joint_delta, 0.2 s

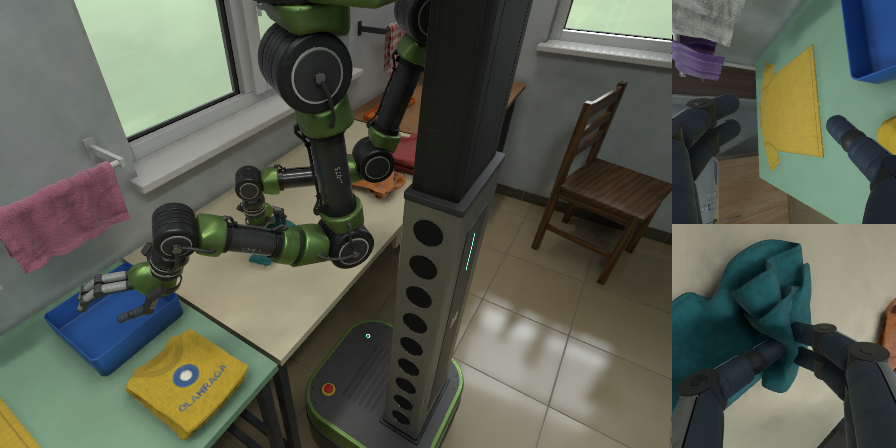R joints -45 11 80 -2 -93 128, 413 7 186, 8 -66 -74, 9 -74 67, 4, tips 0 -9 142, 12 12 146, -12 13 146. L joints 58 -15 134 10 -96 2, 333 562 387, 57 69 -44, -14 -45 -88, 70, tips 0 44 146, 12 -44 147, -12 -43 147. Torso joints 658. Base. Camera -326 715 979, 46 -64 -62, -82 -57 -3

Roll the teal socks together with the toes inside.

R505495512514504495508t500491503i500505500m500504500 L500500500500500500499t500500500i500500500m500500500
